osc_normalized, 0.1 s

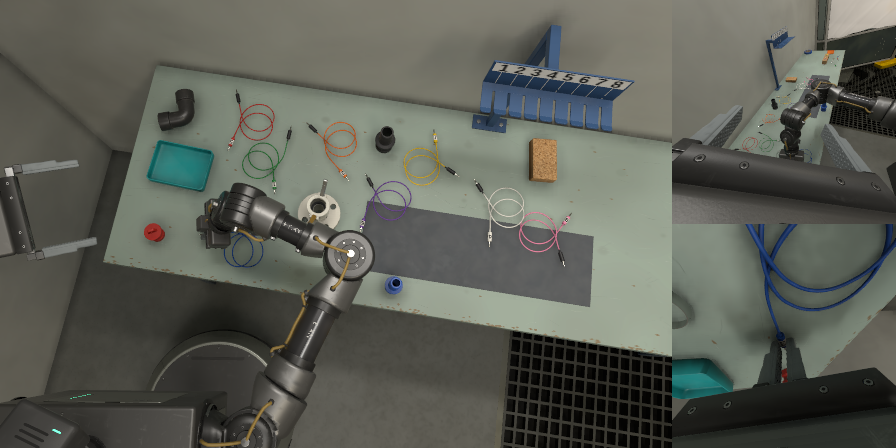R 503 -87 16, -5 50 -87, -99 -10 0, 8. L 445 -19 504, 31 -88 -36, -91 -17 -37, 110. Base. Camera 242 -413 1251, 23 0 -97, 1 -100 0

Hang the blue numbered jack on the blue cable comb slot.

[0.000, -0.006, 0.081, 0.000, 0.002, -0.012, 1.00, 0.000, 0.000, 0.000, 0.000, 0.000, 0.000, -1.00, 0.000, 0.000, 0.000]
